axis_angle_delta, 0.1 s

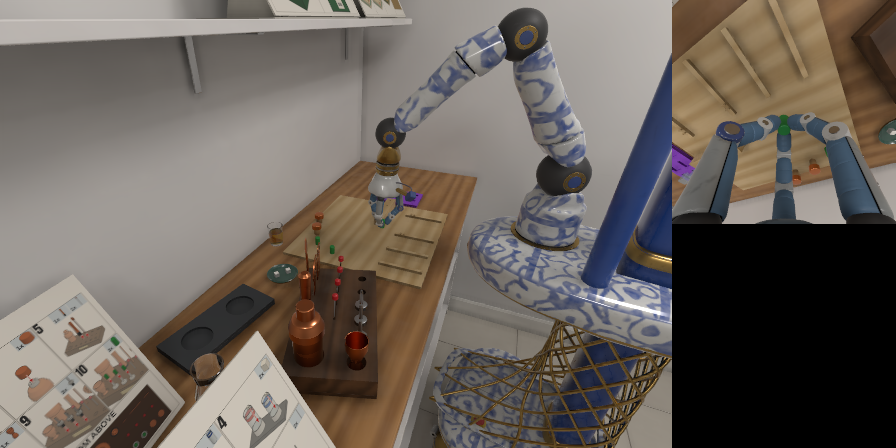R 446 168 124, 5 -3 -100, 74 67 2, 10, tips 0 -13 146, 12 7 146, -11 6 146. Base. Camera 44 969 616, 50 -71 -49, -82 -57 -1

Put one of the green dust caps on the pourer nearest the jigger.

position: -2.0 4.8 2.4; rotation: 0.00 0.00 1.00 8.5; gripper: 0.0; thumb: 0.0 0.7 -0.3; index: -0.9 -0.5 -0.5; middle: 0.9 -0.5 -0.4
base: 0.0 0.0 0.0
